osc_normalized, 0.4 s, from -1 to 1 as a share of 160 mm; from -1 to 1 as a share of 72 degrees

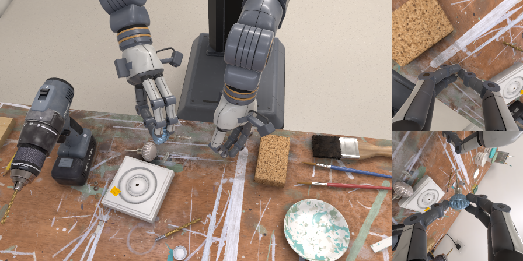R 774 -98 155, 73 33 -59, 33 59 74, 30, tips 0 -24 145, 12 24 146, -12 22 146. L 744 29 47, 23 -9 -97, 72 -65 23, 0, tips 0 9 145, 12 -3 144, -12 -8 146. Camera 1081 48 660, -52 -13 -85, -15 99 -6

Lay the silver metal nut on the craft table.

[0.067, -0.090, 0.040, -0.195, -0.108, 0.037, 0.76, 0.000, 0.000, 0.000, 0.000, 0.000, 0.000, 0.000, 0.000, 0.000, -0.003, 0.002, -0.167, 0.003, 0.002, -0.004, 1.00, 0.000, 0.000, 0.000, 0.000, 0.000, 0.000, 0.000, 0.000, 0.000]
